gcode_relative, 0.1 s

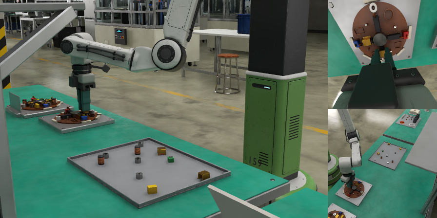R 596 -305 51, 0 0 -100, -2 -100 0, 16. Base. Camera 1264 1003 411, -60 -76 -25, -78 62 -1

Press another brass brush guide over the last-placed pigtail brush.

G91 G1 X0.1 Y-0.2 Z-2.7 A0.0 B0.0 C0.0 S0.0
